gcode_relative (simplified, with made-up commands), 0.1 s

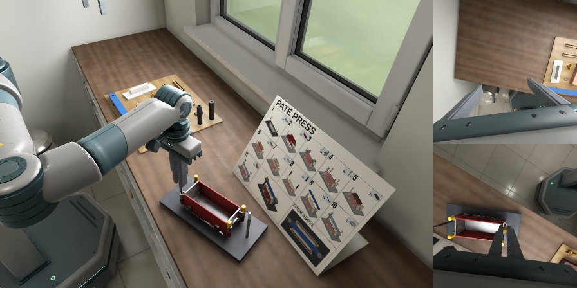R 297 -670 129, -2 0 -100, -2 100 0, 11. L 676 256 292, 0 0 -100, 0 -100 0, 128. Base. Camera -72 -1119 795, 56 48 -68, 65 -76 0

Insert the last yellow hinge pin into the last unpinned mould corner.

T1 G91 G1 X0.3 Y-0.5 Z-3.0 A0.0 B0.0 C0.0 S0.0
